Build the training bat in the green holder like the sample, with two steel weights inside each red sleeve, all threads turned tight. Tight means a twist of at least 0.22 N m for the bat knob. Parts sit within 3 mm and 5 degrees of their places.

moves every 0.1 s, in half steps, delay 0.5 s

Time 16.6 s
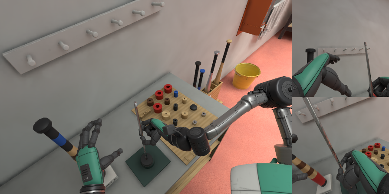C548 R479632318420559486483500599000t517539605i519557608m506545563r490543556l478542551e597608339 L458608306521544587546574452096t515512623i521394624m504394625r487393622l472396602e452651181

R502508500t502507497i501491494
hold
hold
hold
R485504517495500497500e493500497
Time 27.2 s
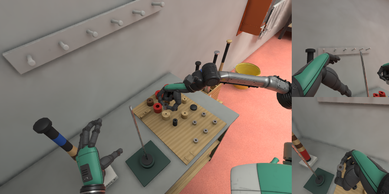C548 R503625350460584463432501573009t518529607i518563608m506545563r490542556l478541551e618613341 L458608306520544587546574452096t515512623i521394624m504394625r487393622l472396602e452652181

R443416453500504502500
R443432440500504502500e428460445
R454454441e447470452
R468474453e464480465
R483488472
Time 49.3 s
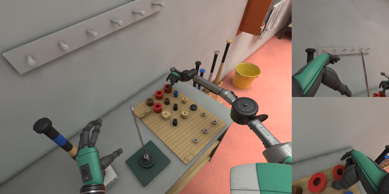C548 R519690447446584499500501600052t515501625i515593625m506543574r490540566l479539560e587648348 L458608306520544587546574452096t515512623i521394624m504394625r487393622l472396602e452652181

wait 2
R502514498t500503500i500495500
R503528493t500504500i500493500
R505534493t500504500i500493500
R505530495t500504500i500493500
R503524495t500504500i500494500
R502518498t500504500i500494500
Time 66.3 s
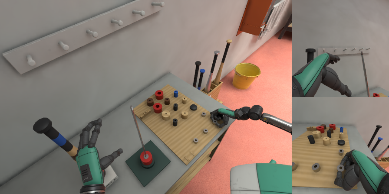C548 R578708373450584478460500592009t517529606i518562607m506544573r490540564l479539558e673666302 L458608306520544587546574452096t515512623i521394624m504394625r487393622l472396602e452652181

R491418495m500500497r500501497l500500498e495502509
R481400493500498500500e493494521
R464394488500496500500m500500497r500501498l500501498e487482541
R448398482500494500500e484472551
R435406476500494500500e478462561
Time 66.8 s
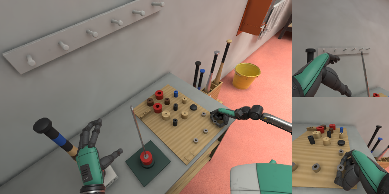C548 R578704373450584478460500592008t518529607i519562608m506544568r490540560l479539554e673666302 L458608306520544587546574452096t515512623i521394624m504394625r487393622l472396602e452652181

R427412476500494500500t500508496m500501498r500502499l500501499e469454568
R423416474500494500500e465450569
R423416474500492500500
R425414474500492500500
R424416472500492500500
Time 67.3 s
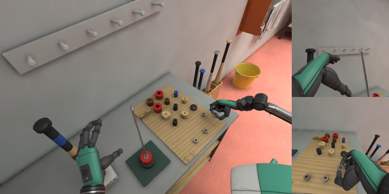C548 R569679370451584477457500590008t518529607i518562608m506544564r490541557l478540552e669661312 L458608306520544587546574452096t515512623i521394624m504394625r487393622l472396602e452652181

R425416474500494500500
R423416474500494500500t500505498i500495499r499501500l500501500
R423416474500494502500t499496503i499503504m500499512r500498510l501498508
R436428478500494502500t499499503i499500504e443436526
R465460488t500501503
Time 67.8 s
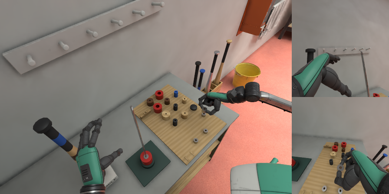C548 R550657364453584474452500588003t518532606i519557606m506545562r490542556l478541551e659646328 L458608306520544587546574452096t515512623i521394624m504394625r487393622l472396602e452652181

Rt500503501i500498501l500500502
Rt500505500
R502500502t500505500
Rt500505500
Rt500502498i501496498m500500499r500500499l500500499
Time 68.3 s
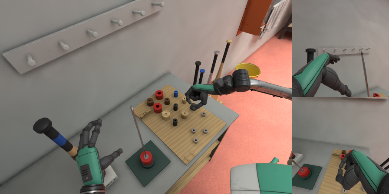C548 R531637357454584472447500585000t518536606i519553607m506543573r490540565l479539558e645630337 L458608306520544587546574452096t515512623i521394624m504394625r487393622l472396602e451652182

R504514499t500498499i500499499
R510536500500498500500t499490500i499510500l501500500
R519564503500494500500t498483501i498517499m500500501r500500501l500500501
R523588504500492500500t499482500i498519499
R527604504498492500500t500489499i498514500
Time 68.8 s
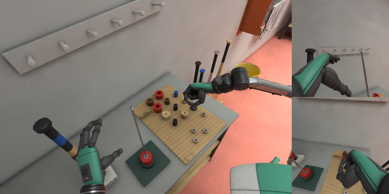C548 R531637357454584472447500585000t517541607i519552609m506544574r490540566l479539559e645630337 L458608306520544587546574452096t515512623i521394624m504394625r487393622l472396602e451652182

R527610504500492500500t500494499i499508500
R527610506500492500500
R527608506500492500500
R527608506500492500500
R529608503500492500500
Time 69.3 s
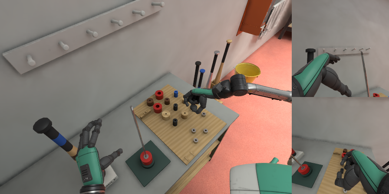C548 R535652358455584470444500583020t516522607i517570607m506543574r490540566l478539559e651639334 L458608306521544587546574452096t515512623i521394624m504394625r487393622l472396602e451652182

R527594504498494500500
R523572504
R515544504500498500500
R509522503
hold
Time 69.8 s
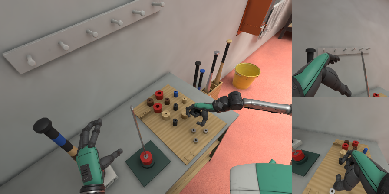C548 R542680359457584467438500578026t516519606i516576607m506544574r490540566l478539560e659649328 L458608306521544587546574452096t515512623i521394624m504394625r487393622l472396602e451652182

hold
hold
hold
hold
R498524502t500503500i500497500
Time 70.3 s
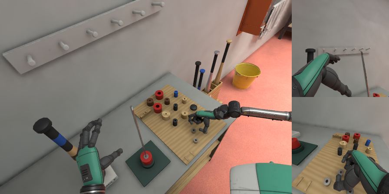C548 R546694360458584465436500577026t516519606i516576607m506544574r490540566l478539560e661651326 L458608306520544587546574452096t515512623i521394624m504394625r487393622l472396602e451652182

R497546505t501504500i501495500
R495554505t501504500
R497546505i501495500
R498536502i500495500
R500526500t500501500i500495500
Rt500503500i500495500
R500504500t500504500i500495500
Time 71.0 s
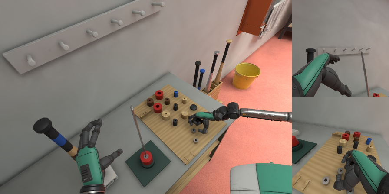C548 R546700361458584465436500577021t516521606i517572607m506544574r490540566l478539560e660650327 L458608306520544587546574452096t515512623i521394624m504394625r487393622l472396602e451652182

Rt501504500i500501500
Rt501504500i500502500
Rt501504500
Rt500504500
Rt500504500
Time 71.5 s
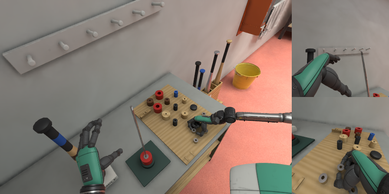C548 R545708361458584465436500577014t517525606i518565608m506544574r490540566l478539560e659650328 L458608306520544587546574452096t515512623i521394624m504394625r487393622l472396602e451652182

Rt500501499i500497499m500500499r500500499
Rt500504497i501493497m500500497r500500497l501500497
Rt501507496i502490496
Rm500500497r500500497
Rt501509497m500500497r500500497l501500498
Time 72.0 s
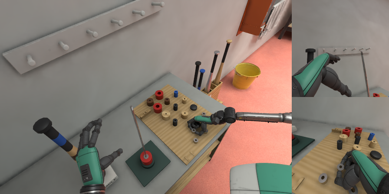C548 R545708361458584465436500577009t518530607i518566608m506544574r490540566l478539560e659650328 L458608306521544587546574452096t515512623i521394624m504394625r487393622l472396602e451652182

Rm500500497l501500498
Ri501491496m500500497r500500497l500500498
Rm500500497r500500497l500500498
hold
Rm500500497r500501497l500501498
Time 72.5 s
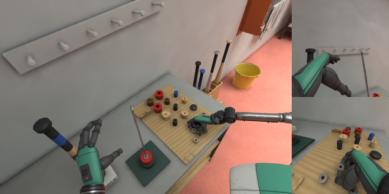C548 R545708361458584465436500577008t518531606i518564607m507544570r490540563l479539557e659650328 L458608306520544587546574452096t515512623i521394624m504394625r487393622l472396602e451652182

R500496500
R500478500
R500452500m500501498r499501499l500501499
R495422497
R487404494
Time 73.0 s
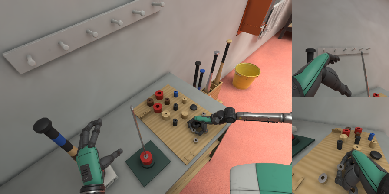C548 R545708361458584465436500577008t518531606i518564608m507544566r491540559l479539553e659650328 L458608306520544587546574452096t515512623i521394624m504394625r487393622l472396602e451652182

R477394494r500502499l500501499
R468396489
R457400485500500500500
R451404484e462464537
R446404483e453452534 Le500496498
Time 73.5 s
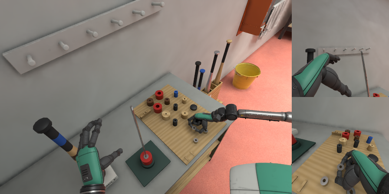C548 R545696361458584465436500577008t518531606i518564608m507545563r490542556l478541551e659650327 L458608306521544587546574452096t515512623i521394624m504394625r487393622l472396602e451652182

R446404483
R446406483
R444404483
R444404483
R444406483
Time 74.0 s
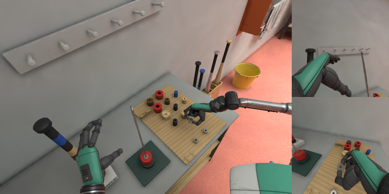C548 R534670358458584465436500577008t518531606i518564608m507545563r490543556l478542551e651642335 L458608306520544587546574452096t515512623i521394624m504394625r487393622l472396602e452651181

R444404483
R444404483e436440505
R446404483
R446404483
R446406481
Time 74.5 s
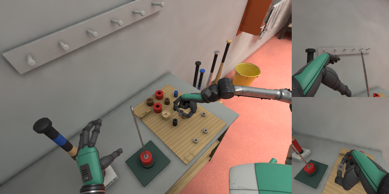C548 R520646353458584465436500577008t518531606i518564608m507545563r490543556l478542551e637628341 L458608306520544587546574452096t515512623i521394624m504394625r487393622l472396602e451652181

R444406481
R444404483e423442476
R444404483
R443406477
R440412469
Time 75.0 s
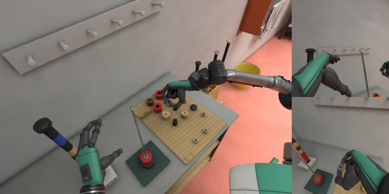C548 R506621349458584465436500577008t518531606i518564608m507545563r490543556l478542551e619614341 L458608306520544587546574452096t515512623i521394624m504394625r487393622l472396602e452651181

R438424454
R439438441500502500500
R452460445
R468478457
R484490476
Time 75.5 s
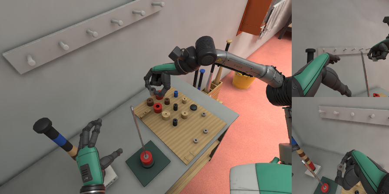C548 R492597344458584465436500577008t518531606i518564608m507545563r490543556l478542551e598601333 L458608306520544587546574452096t515512623i521394624m504394625r487393622l472396602e452651181

R494494489
hold
R500498498
hold
hold
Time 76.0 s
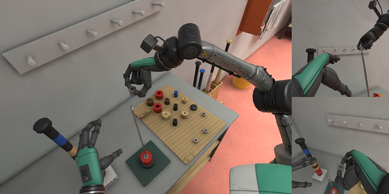C548 R479586331458584465436500577008t518531606i518564608m507545563r490543556l478542551e585595324 L458608306520544587546574452096t515512623i521394624m504394625r487393622l472396602e452651181

hold
hold
hold
R501498480
R502498461
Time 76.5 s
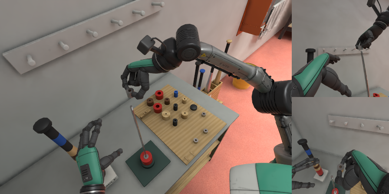C548 R479585330458584465436500577008t518531606i518564608m507545563r490543556l478542551e585595324 L458608306520544587546574452096t515512623i521394624m504394625r487393622l472396602e452651181

R503498455
R502498463
R500502478
R500508488
R502512498e509498503
R502514500e509498503
R502512500
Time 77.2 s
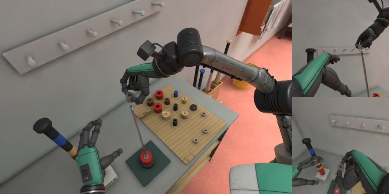C548 R479585324458584465436500577008t518531606i518564608m507545563r490543556l478542551e586594323 L458608306520544587546574452096t515512623i521394624m504394625r487393622l472396602e452651181

R500514500
hold
R500504500
hold
hold
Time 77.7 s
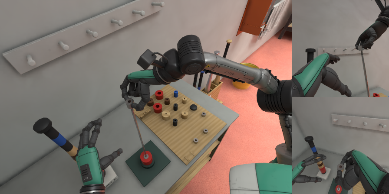C548 R479588321458584465436500577008t518531606i518564608m507545563r490543556l478542551e588594323 L458608306521544587546574452096t515512623i521394624m504394625r487393622l472396602e452651181

R502522500
R502548500
R502578502
R502604500
R498616500e532526533
R500612500e527524528 Le499504504
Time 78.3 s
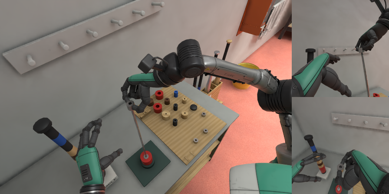C548 R479589321458584465436500577008t518531606i518564608m507545563r490543556l478542551e589595325 L458608306520544587546574452096t515512623i521394624m504394625r487393622l472396602e452651181

R502610500e522524525
R504612499e516526524
R502612502e512526522
R502610500e507524519
R502610500e501526518
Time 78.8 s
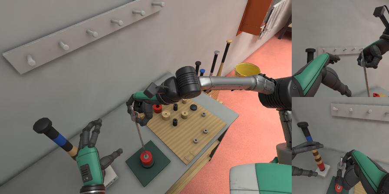C548 R478612322458584465437500577007t518532606i518564607m507545563r490543556l478542551e596601332 L458608306521544587546574452096t515512623i521394624m504394625r487393622l472396602e452651181

R502610500e497526517
R500612500e492526515
R500610500e488526514
R502610500e485532517
R502608500e481536517
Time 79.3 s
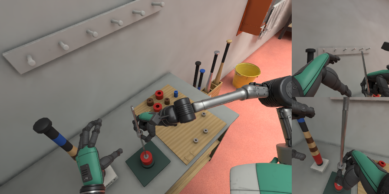C548 R479641322458584465436500577007t518532606i518564607m507545563r490543556l478542551e599607338 L458608306521544587546574452096t515512623i521394624m504394625r487393622l472396602e451652181

R502602500e478538516
R502592500e482538515
R500566500498500500500
R500540500
R502516500
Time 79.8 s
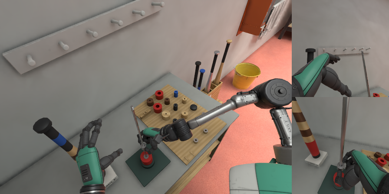C548 R479670322458584466436500577007t518532606i518564607m507545563r490543556l478542551e595615342 L458608306521544587546574452096t515512623i521394624m504394625r487393622l472396602e451652181

hold
hold
R500498500
Rt500506498i501493497
Rt500502499i500497499
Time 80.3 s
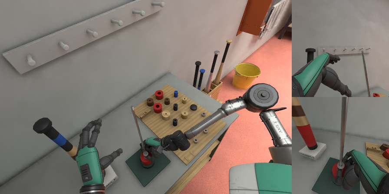C548 R478689322458584465436501577007t518532606i518564607m507545563r490543556l478542551e592622345 L458608306520544587546574452096t515512623i521394624m504394625r487393622l472396602e451652182

R502496500t500499500i500501500
Rt500499500i500501500
R504494501t500498501i500501500
R516488513t500497501i500502499
R535484529t499494499i499505499m500500502r500499501l500499501
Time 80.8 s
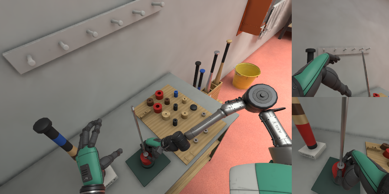C548 R479689322458584465436501577007t518532606i518564608m507545563r490543556l478542551e592622345 L458608306521544587546574452096t515512623i521394624m504394625r487393622l472396602e451652182

R561480547t499490500i499510500m500499506r500499502e574490504
R580478556t499491500i499507500m500498507r500498506l501498505
R592484556t499495500m500499507r500499504l501499503
R597498549m500500505r500499507l501499505
R600508542502498500500m500501504r500499505l500499504e621554494
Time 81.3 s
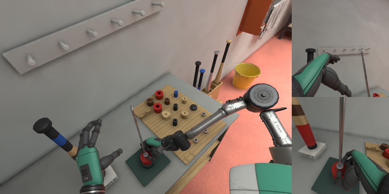C548 R481687324458584465436501577012t518528607i517567607m507545563r490543556l478542551e597622345 L458608306521544587546574452096t515512623i521394624m504394625r487393622l472396602e451652182

R604512539r500499503l500499504e623574486
R604516539r500500502e621578474
R604516539500500500500e615574459
R606516537
R606518537
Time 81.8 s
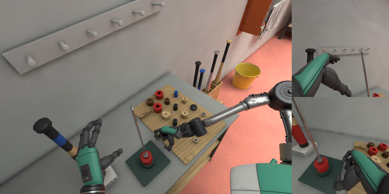C548 R502684337458584465437500577025t516519606i516575607m507543572r490541563l479540556e624626345 L458608306521544587546574452096t515512623i521394624m504394625r487393622l472396602e452652181

R604516537
R604518539
R604516539
R600516538e550554423
R580514531
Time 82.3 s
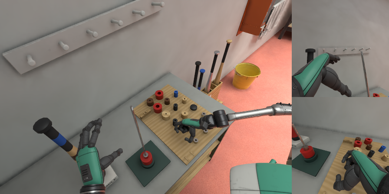C548 R530689347458584465436500577026t516519606i516575607m507544574r490540566l478539559e653645333 L458608306521544587546574452096t515512623i521394624m504394625r487393622l472396602e451652181

R559510523
R535506512
R515504508
R504500501
hold
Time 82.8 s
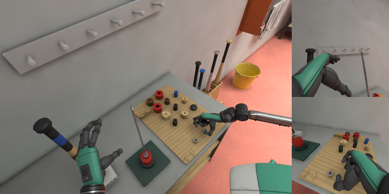C548 R556693356457583465437500577026t516519606i516575607m507544574r490540566l478539559e668660314 L459608306521544587546574452096t515512623i521394624m504394625r487393622l472396602e451652181

hold
R500500500
hold
hold
hold
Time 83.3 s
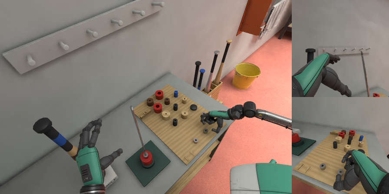C548 R563695359458584465436500577026t516519606i516575607m507544574r490540566l478539559e670661311 L458608306520544587546574452096t515512623i521394624m504394625r487393622l472396602e451652181

R498522502t501505500i501495500
R497544505
R495554505i500495500
R495548505t500501500i500495500
R498538502
R500528500t500502500i501495500
R500514500t500503500i500496500
Rt500504500i500496500
Rt501504500i500501500
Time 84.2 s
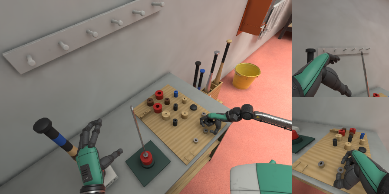C548 R562703360458584465436501577018t517524606i517569607m507544574r490540566l478539559e669659312 L458608306520544587546574452096t515512623i521394624m504394625r487393622l472396602e451652181

Rt501504500
Rt500501499i500497499r500500499
Rt500503498i501493498m500500497r500500497l501500497
Rt500501498i501494498
Rt500504499i501495499m500500497r500500497
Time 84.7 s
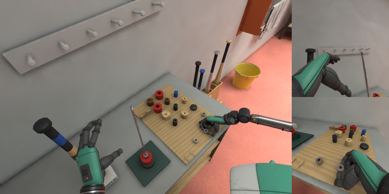C548 R562708360458584465436500577012t517527607i518564608m507544574r490540566l478539559e669659313 L458608306520544587546574452096t515512623i521394624m504394625r487393622l472396602e451652181

Rm500500497r500500497l501500497
Rm500500497
R500496500t500504498i501494498m500500497r500500497l500501498
R500476500m500500497r500500497l500500498
R498448500i501494497m500500497l500501498
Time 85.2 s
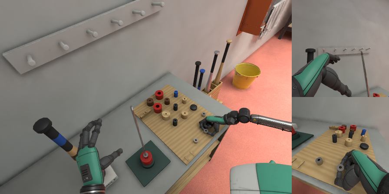C548 R562708360458584465436500577010t518528606i518563607m507544571r490540563l479539557e669659313 L458608306520544587546574452096t515512623i521394624m504394625r487393622l472396602e451652181

R491418497m500500497r499501498l500501498
R483398495t500505497i501493496m500500497r499501498
R468392491i501492496m500501498l500501499
R456394489t500507497i501491496r500501499
R443400485t500508496i502490495l500501499
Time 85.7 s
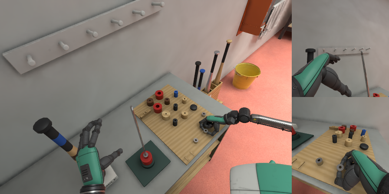C548 R562705360458584465436500577010t518529607i518563608m507544566r491540559l479539553e669659312 L458608306521544587546574452096t515512623i521394624m504394625r487393622l472396602e451652181

R437404484r500501499
R432408483502500500500r500501499
R433408485r500501499
R433408485500500500500
R432406483e438434543
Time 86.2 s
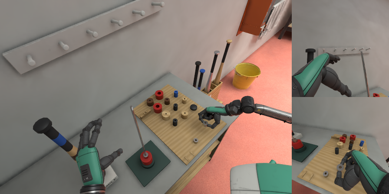C548 R554679358458584465436500577010t518529607i518563608m507545563r490541557l478541551e665653321 L458608306520544587546574452096t515512623i521394624m504394625r487393622l472396602e451652181

R432406483
R433406485
R431408485
R430406483
R430406483e424432509
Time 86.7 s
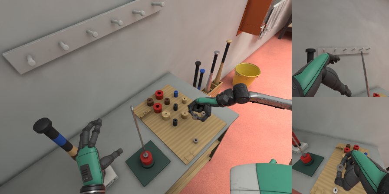C548 R537655354458584465436500577010t517529607i518563608m507545563r490543556l478542551e651639335 L458608306520544587546574452096t515512623i521394624m504394625r487393622l472396602e451652181

R432406483e423432501
R433406485e422436495
R433406485e417438489
R433406485
R430406483
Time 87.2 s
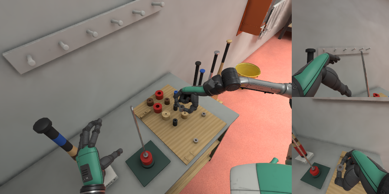C548 R519631350458584465436500577010t517529607i518563608m507545563r490543556l478542551e632621340 L458608306520544587546574452096t515512623i521394624m504394625r487393622l472396602e451652181

R430410479
R428414471
R428422457
R430434445
R442456445500502500500
